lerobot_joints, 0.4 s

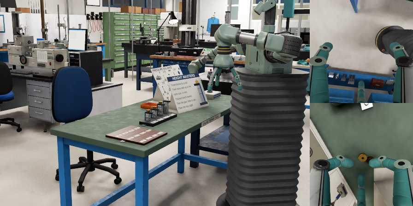R joints 70 86 -108 67 -92 64 45, 289 -701 27, 0 0 -100, -7 100 0, 41, tips 0 -28 132, 24 14 133, -25 15 132. L joints 113 71 -101 106 -122 122 -97, 424 418 304, 0 0 -100, 0 -100 0, 142, tips 0 82 147, 71 -41 147, -71 -41 147. Torso joints 431. Base. Camera 947 2000 582, -13 -97 -22, -99 13 1
{"right_j1.pos": 70.1, "right_j2.pos": 86.3, "right_j3.pos": -108.0, "right_j4.pos": 66.9, "right_j5.pos": -92.1, "right_j6.pos": 64.5, "right_j7.pos": 44.6, "right_grip.pos": 29, "right_thumb_x.pos": 0.0, "right_thumb_y.pos": -28.3, "right_thumb_z.pos": 132.2, "right_index_x.pos": 24.4, "right_index_y.pos": 14.0, "right_index_z.pos": 132.5, "right_middle_x.pos": -24.7, "right_middle_y.pos": 14.6, "right_middle_z.pos": 132.2, "left_j1.pos": 112.8, "left_j2.pos": 70.7, "left_j3.pos": -100.9, "left_j4.pos": 105.7, "left_j5.pos": -121.8, "left_j6.pos": 121.6, "left_j7.pos": -96.8, "left_grip.pos": 100, "left_thumb_x.pos": 0.0, "left_thumb_y.pos": 82.0, "left_thumb_z.pos": 146.6, "left_index_x.pos": 71.1, "left_index_y.pos": -41.0, "left_index_z.pos": 146.5, "left_middle_x.pos": -71.1, "left_middle_y.pos": -41.1, "left_middle_z.pos": 146.5, "t1.pos": 430.8, "forward.pos": 0.0, "left.pos": 0.0, "turn_left.pos": 0.0}

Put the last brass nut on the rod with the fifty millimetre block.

{"right_j1.pos": 66.6, "right_j2.pos": 85.1, "right_j3.pos": -109.1, "right_j4.pos": 65.3, "right_j5.pos": -87.4, "right_j6.pos": 59.9, "right_j7.pos": 43.9, "right_grip.pos": 29, "right_thumb_x.pos": 0.0, "right_thumb_y.pos": -28.2, "right_thumb_z.pos": 132.2, "right_index_x.pos": 24.7, "right_index_y.pos": 14.0, "right_index_z.pos": 132.3, "right_middle_x.pos": -24.9, "right_middle_y.pos": 14.6, "right_middle_z.pos": 132.1, "left_j1.pos": 112.8, "left_j2.pos": 70.7, "left_j3.pos": -100.9, "left_j4.pos": 105.7, "left_j5.pos": -121.8, "left_j6.pos": 121.6, "left_j7.pos": -96.8, "left_grip.pos": 100, "left_thumb_x.pos": 0.0, "left_thumb_y.pos": 82.0, "left_thumb_z.pos": 146.6, "left_index_x.pos": 71.1, "left_index_y.pos": -41.0, "left_index_z.pos": 146.5, "left_middle_x.pos": -71.1, "left_middle_y.pos": -41.1, "left_middle_z.pos": 146.5, "t1.pos": 430.8, "forward.pos": 0.0, "left.pos": 0.0, "turn_left.pos": 0.0}
